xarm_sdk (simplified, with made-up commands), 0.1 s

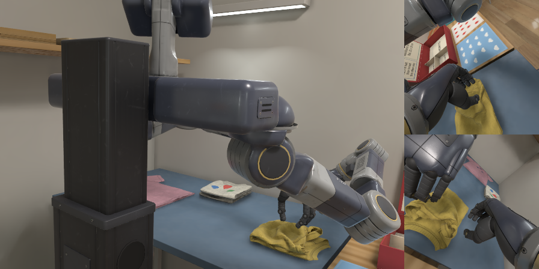R 549 -171 106, -1 14 -99, -8 99 14, 30, tips 15 24 124, 21 69 125, 4 70 125, -12 70 121, -28 72 110. L 395 -161 108, -1 13 -99, -9 99 13, 31, tips 15 -24 124, 21 -69 125, 4 -70 125, -12 -70 122, -28 -72 110. Base. Camera -490 -506 484, 79 60 -16, 61 -79 4
right.set_servo_cartesian([549.1, -171.4, 106.0, 172.0, 0.2, -175.4])
right.set_gripper_position(266)
right.move_thumb(15.2, 24.2, 124.4)
right.move_index(21.0, 68.9, 125.0)
right.move_middle(4.0, 69.5, 125.1)
right.move_ring(-12.5, 69.6, 121.4)
right.move_little(-28.1, 71.9, 109.6)
left.set_servo_cartesian([395.5, -161.1, 107.7, 172.3, -0.2, -174.8])
left.set_gripper_position(271)
left.move_thumb(15.0, -23.9, 124.2)
left.move_index(21.1, -69.3, 125.1)
left.move_middle(3.8, -69.8, 125.2)
left.move_ring(-12.5, -69.6, 121.7)
left.move_little(-27.8, -72.1, 109.6)
base.move(0.0, 0.0, 0.0)

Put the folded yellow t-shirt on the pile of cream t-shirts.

right.set_servo_cartesian([549.3, -171.2, 107.2, 172.0, 0.2, -175.4])
right.set_gripper_position(265)
right.move_thumb(15.0, 23.8, 124.4)
right.move_middle(4.1, 69.4, 125.1)
right.move_ring(-12.5, 69.6, 121.3)
right.move_little(-28.0, 71.9, 109.6)
left.set_servo_cartesian([395.4, -160.5, 108.8, 172.3, -0.2, -174.8])
left.set_gripper_position(268)
left.move_thumb(15.0, -24.2, 124.1)
left.move_middle(4.0, -70.0, 125.1)
left.move_ring(-12.4, -69.4, 121.7)
left.move_little(-27.7, -72.3, 109.6)
base.move(-0.1, 0.0, 0.0)
